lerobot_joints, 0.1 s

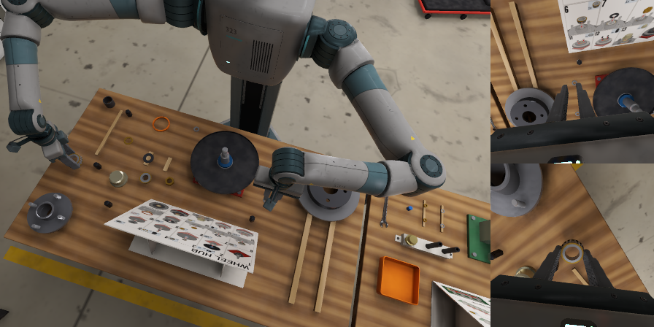R joints 98 70 -120 96 -90 67 -111, 545 -538 58, 1 0 -100, -70 -71 -1, 53. L joints 85 45 -80 123 90 -98 78, 505 197 202, 0 0 -100, 0 -100 0, 20. Torso joints 785. Base. Camera 781 140 1044, -39 -6 -92, -29 96 6
{"right_j1.pos": 98.0, "right_j2.pos": 70.5, "right_j3.pos": -119.9, "right_j4.pos": 95.6, "right_j5.pos": -89.8, "right_j6.pos": 67.0, "right_j7.pos": -110.9, "right_grip.pos": 41, "left_j1.pos": 84.9, "left_j2.pos": 44.5, "left_j3.pos": -79.6, "left_j4.pos": 122.6, "left_j5.pos": 90.5, "left_j6.pos": -97.8, "left_j7.pos": 77.9, "left_grip.pos": 15, "t1.pos": 784.8, "forward.pos": 0.0, "left.pos": 0.0, "turn_left.pos": 0.0}

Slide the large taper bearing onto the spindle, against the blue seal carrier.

{"right_j1.pos": 102.6, "right_j2.pos": 70.5, "right_j3.pos": -119.1, "right_j4.pos": 106.2, "right_j5.pos": -91.0, "right_j6.pos": 72.0, "right_j7.pos": -100.7, "right_grip.pos": 33, "left_j1.pos": 84.9, "left_j2.pos": 44.5, "left_j3.pos": -79.6, "left_j4.pos": 122.5, "left_j5.pos": 90.5, "left_j6.pos": -97.8, "left_j7.pos": 77.8, "left_grip.pos": 15, "t1.pos": 784.9, "forward.pos": 0.0, "left.pos": -0.1, "turn_left.pos": 0.0}
